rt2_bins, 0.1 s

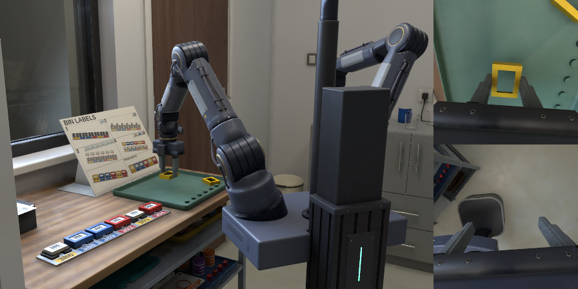R 337 -290 223, 0 0 -100, 0 -100 0, 110. L 496 300 64, 0 0 -100, -77 -63 0, 45. Base. Camera -1039 677 523, 92 -34 -22, -34 -94 0

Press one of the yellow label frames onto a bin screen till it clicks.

0 128 128 128 128 128 128 0 112 140 128 128 127 127 177 128 128 128
